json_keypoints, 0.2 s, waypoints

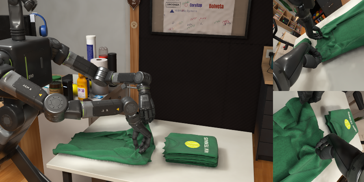R 594 -9 831, -19 -22 -96, 75 59 -29, 0, tips 18 47 121, 23 58 126, 4 53 124, -13 52 122, -27 53 109. L 572 166 888, 8 3 -100, -37 93 0, 0, tips 16 -45 122, 21 -57 126, 4 -53 124, -13 -48 122, -27 -50 110. Base. Camera 982 -1191 1531, -30 90 -32, 95 32 0
{"right": {"points": [617.2, 17.5, 945.7, 586.5, -15.3, 834.0, 601.5, -3.5, 828.2], "thumb": [17.8, 46.5, 121.2], "index": [22.7, 58.0, 125.6], "middle": [4.4, 53.0, 123.8], "ring": [-12.5, 51.5, 122.0], "little": [-27.2, 52.7, 109.2]}, "left": {"points": [562.7, 162.2, 1007.5, 568.5, 175.3, 887.9, 575.9, 156.7, 887.9], "thumb": [16.0, -45.2, 122.1], "index": [21.2, -56.5, 126.4], "middle": [4.0, -53.1, 124.4], "ring": [-12.9, -47.9, 121.9], "little": [-27.2, -49.6, 109.6]}, "base": [0.0, 0.0, 0.000]}

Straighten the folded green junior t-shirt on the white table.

{"right": {"points": [617.5, 17.6, 945.3, 586.9, -15.2, 833.5, 601.9, -3.3, 827.7], "thumb": [15.3, 41.5, 122.7], "index": [20.7, 54.5, 124.6], "middle": [4.4, 56.5, 124.8], "ring": [-12.6, 57.6, 122.0], "little": [-28.2, 59.3, 109.2]}, "left": {"points": [562.7, 161.8, 1007.6, 568.4, 175.1, 888.0, 575.8, 156.5, 888.0], "thumb": [19.2, -67.8, 110.7], "index": [19.5, -36.1, 117.3], "middle": [4.4, -47.3, 121.0], "ring": [-12.8, -48.7, 121.9], "little": [-27.5, -50.0, 109.6]}}
